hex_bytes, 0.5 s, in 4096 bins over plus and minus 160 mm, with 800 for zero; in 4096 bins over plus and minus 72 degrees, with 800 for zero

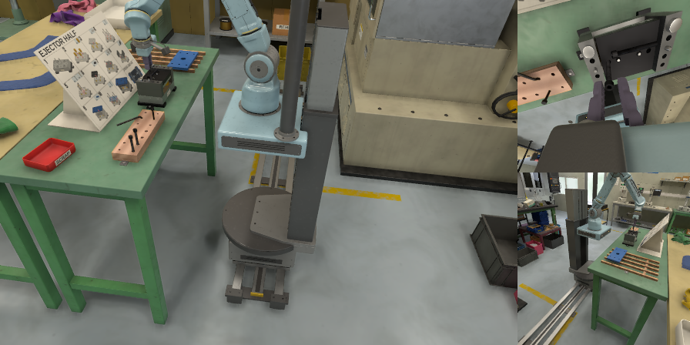R -391 615 1370, 0 99 17, 14 -17 98, 19. Base. Camera 1597, 3 63 78, 100 -4 0

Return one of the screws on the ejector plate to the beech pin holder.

80181080C800800800E85800800800
